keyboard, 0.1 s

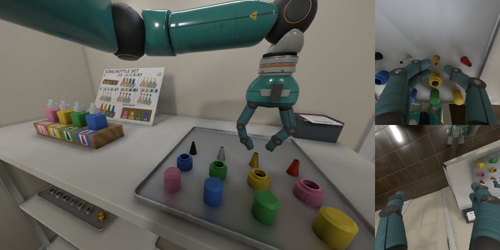R 429 -161 -66, 1 100 0, -78 0 63, 126, tips 0 -75 146, 12 74 147, -12 74 147. L 169 139 260, 1 100 0, 94 0 -35, 25, tips 0 22 146, 12 -21 147, -12 -21 146. Base. Head 39 20. Camera 207, 0 34 94, 100 0 0

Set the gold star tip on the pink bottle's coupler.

L> f6
